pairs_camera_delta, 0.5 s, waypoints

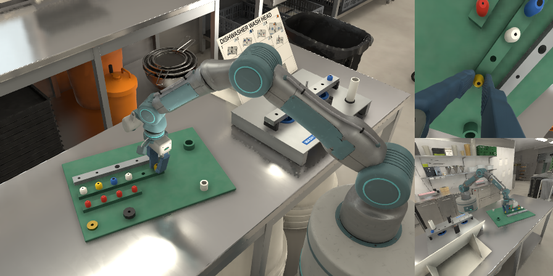R -177 90 1450, -7 72 70, -69 -54 48, 20. Base. Camera 1041, 1 -77 -64

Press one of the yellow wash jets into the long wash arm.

position x=+1 y=-16 z=-13 rotation rx=+0.0 ry=-0.1 rz=+0.0 grip=-20 | base forward=+0 left=+0 turn_left=+0.0
